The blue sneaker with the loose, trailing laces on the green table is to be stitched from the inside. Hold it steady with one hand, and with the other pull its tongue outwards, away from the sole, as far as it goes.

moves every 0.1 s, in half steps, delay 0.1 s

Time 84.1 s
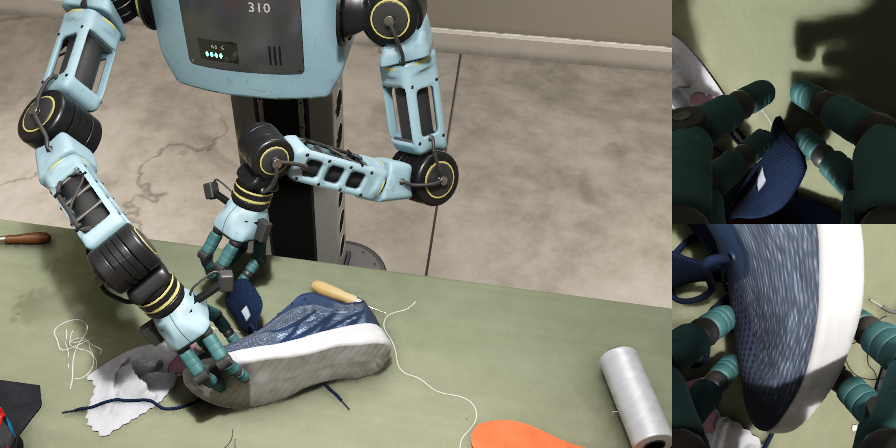C545 R457724409549587489525474407060t518463630i519540631m481529631r481461631e393676482 L452728453466589468559546566029t519522632i519478632m481477631r481523632e532716498

Rt500496500i500505500m500505500r500496500 L502486509t500517499m500485500
R499498502t500483500i500517500m500525499r500484500 L500476513r500507499
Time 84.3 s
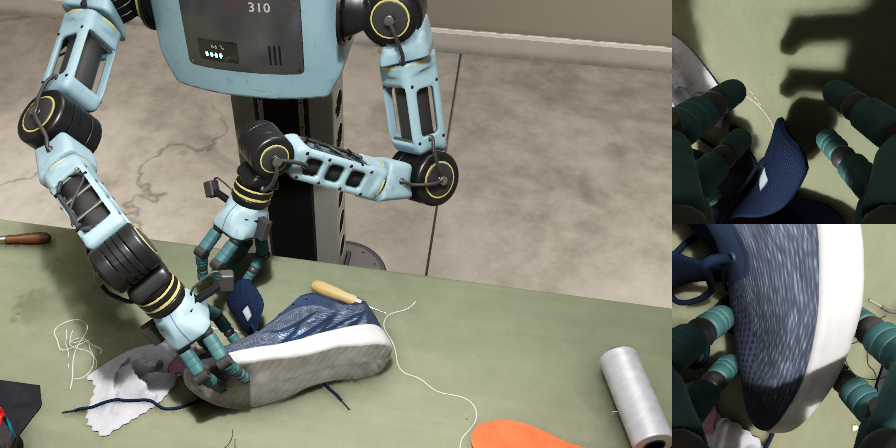C545 R457724409549587489524474407063t518462630i519541631m481531631r481460631e393676482 L452727454466589468559546566052t519534632i519466632m481467631r481534631e532716498

R497494503t500479500i500520500m500529499r500479500 L499466516i500497500
R491486503t500484500i500513499m500522499r500485499 L499450518
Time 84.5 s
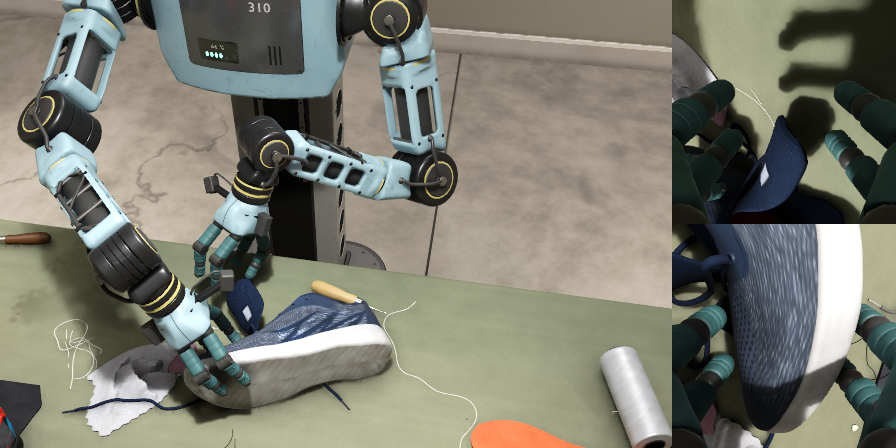C545 R457724409549587488524474406081t518453631i519550632m481542632r481453632e393676482 L452725455466589468559546566061t519539631i519462631m481463631r481537631e531715498

R484472506t500493500i500505499r500493499 L499436518t500499500i500501500
R475450507t500499500m500503500 L499424518i500501500
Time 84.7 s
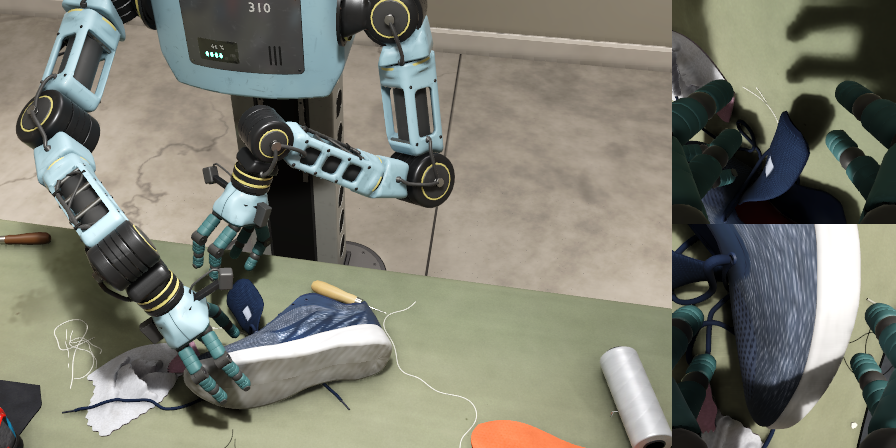C545 R457723409549587488524474406100t518442631i519558631m481556631r481442631e392676482 L452721456466589468559546566062t519539631i519461631m481462631r481538631e530715497

R468428509 L500418515e462482453
R461410511 L498418512e476466434
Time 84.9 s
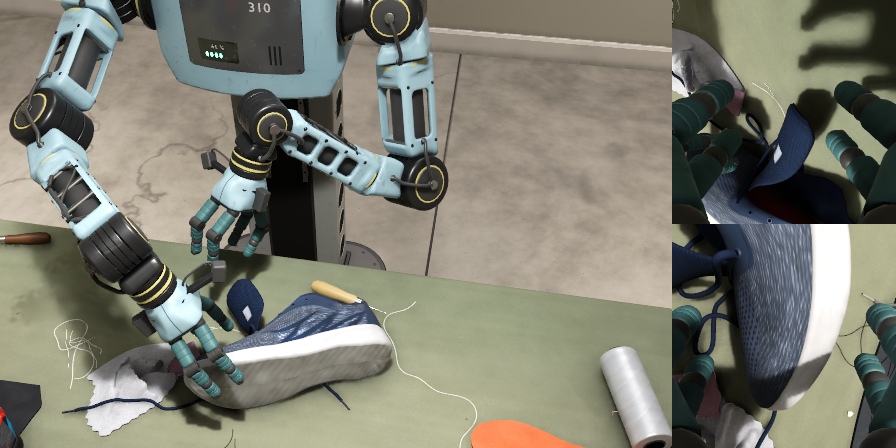C545 R454717410549587488524474406100t518442631i519558631m481558631r481442631e388675482 L452713458466589468559546566060t519538631i519462631m481462631r481538631e525714493

R459400511 L499424510e502444411
R464406510 L499440510e515438415
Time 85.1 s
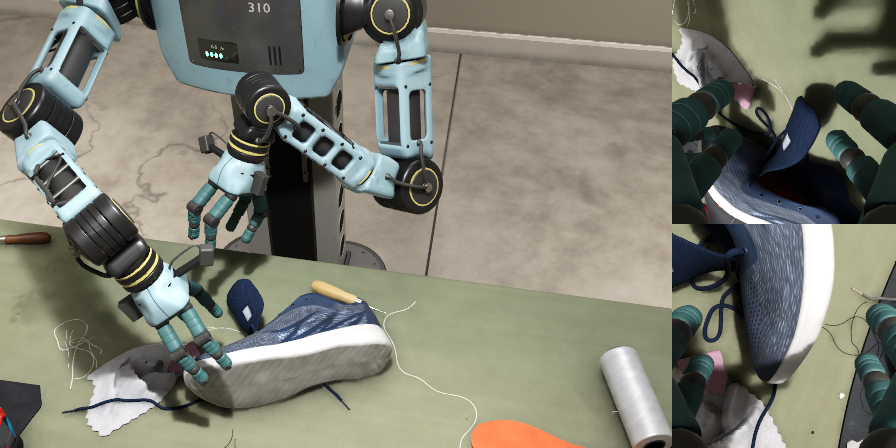C545 R451711410549586488524473407100t518442631i519558631m481558631r481442631e386673483 L452707458466588468559546566060t519538631i519462631m481462631r481538631e524713490

R470420510 L502458509e518446432
R479442508 L502476507e512466462
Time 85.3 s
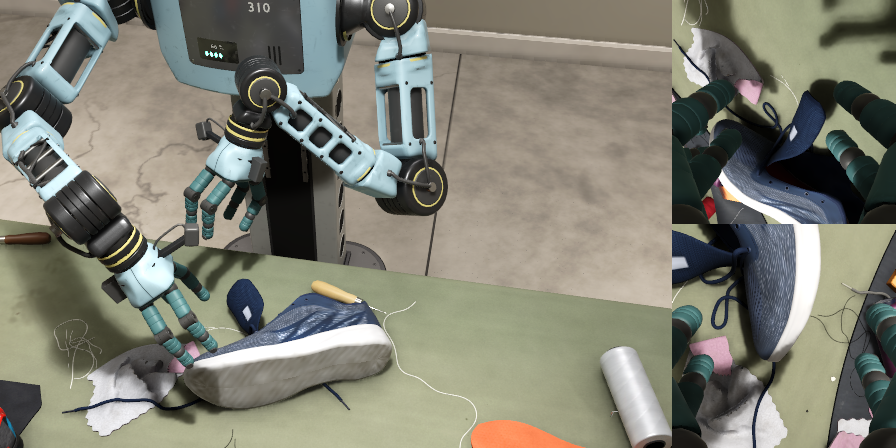C545 R447701411549586488524473407100t518442631i519558631m481558631r481442631e382669483 L452702459466589468559546566060t519538631i519462631m481462631r481538631e526705479

R486460506
hold
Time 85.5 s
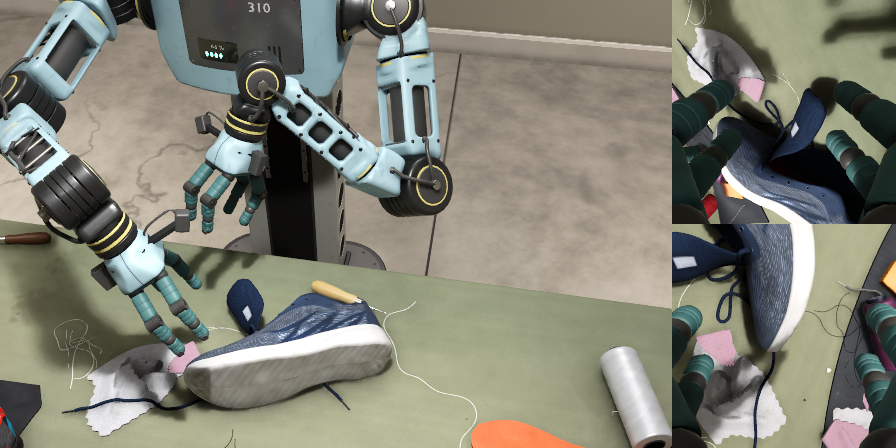C545 R446698412549586488524473407100t518442631i519558631m481558631r481442631e381668483 L452700460466589468559546566060t519538631i519462631m481462631r481538631e526704478

R497490503
hold
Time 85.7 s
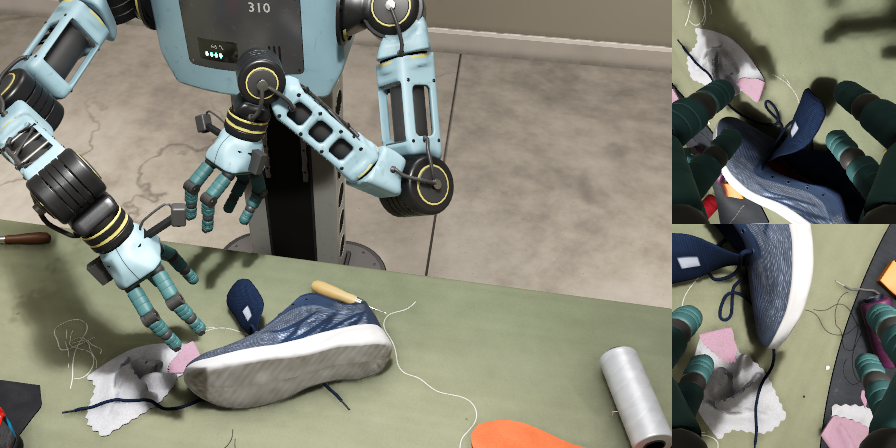C545 R446696412549586488524474406100t518442631i519558631m481558631r481442631e381667482 L452700460466589468559546566060t519538631i519462631m481462631r481538631e527703477

R499498502
hold
hold
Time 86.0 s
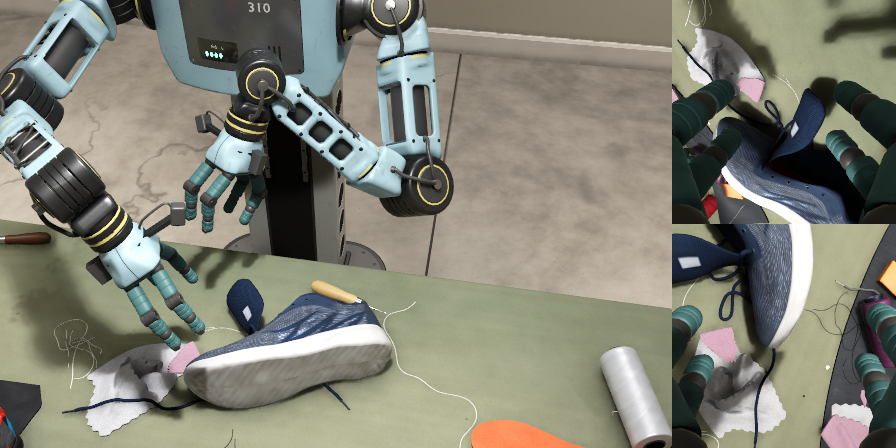C545 R445696412549586488524474406100t518442631i519558631m481558631r481442631e381667483 L452700460466589468559546566060t519538631i519462631m481462631r481538631e527703477

hold
hold
R502500501 L502500501
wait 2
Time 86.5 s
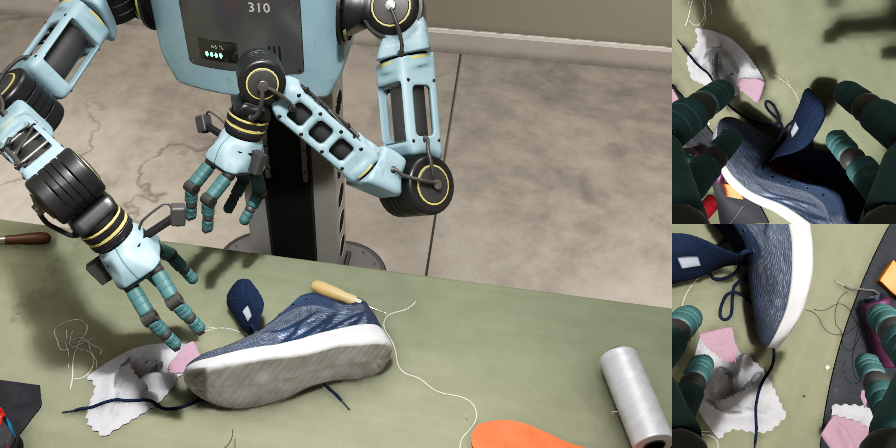C545 R446696412549586488524474406100t518442631i519558631m481558631r481442631e381667482 L452700459466589468559546566060t519538631i519462631m481462631r481538631e527703477

hold
hold
